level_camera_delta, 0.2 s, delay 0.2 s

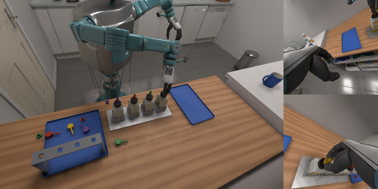R 180 525 510, 0 100 0, -17 0 -99, 20, tips 15 29 124, 24 63 125, 7 63 125. L 259 431 932, 0 100 0, -82 0 58, 46, tips 15 -16 124, 23 -77 125, 6 -77 126. Base. Camera 710, 7 75 66, 100 -10 0

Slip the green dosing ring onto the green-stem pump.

R412459470500500500508t500497500i500504500m500504500 L500500500500500500499t500500500i500500500m500500500 B500500500
